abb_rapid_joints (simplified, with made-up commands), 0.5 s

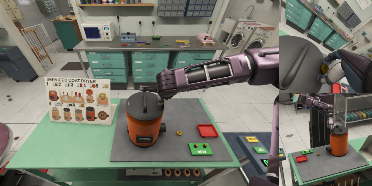R joints 121 39 -123 123 67 -76 109, 482 -135 282, -1 1 -100, 92 -38 -1, 34, tips 13 16 104, 20 62 105, 6 63 105, -8 34 55, -18 33 50. Torso joints 744. Base. Camera 135 -10 653, 75 -6 -66, -8 -100 0
MoveAbsJ [121.3,39.0,-123.0,123.4,67.1,-75.7,109.2], v10, fine, tool0;
g_MoveTo 33.8;
Set_thumb [13.1,15.9,104.0];
Set_index [20.0,61.9,105.1];
Set_middle [5.6,62.8,105.0];
Set_ring [-8.0,33.8,55.5];
Set_little [-18.2,33.0,49.6];
Set_torso [744.4];
Set_base [0.0,0.0,0.0];

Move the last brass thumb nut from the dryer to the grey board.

MoveAbsJ [131.1,13.5,-141.3,106.0,102.2,-77.5,144.5], v300, fine, tool0;
g_MoveTo 19.5;
Set_thumb [12.9,22.5,104.1];
Set_index [20.0,54.0,105.1];
Set_middle [5.6,54.2,105.0];
Set_ring [-8.0,33.8,55.6];
Set_little [-18.0,33.0,49.0];
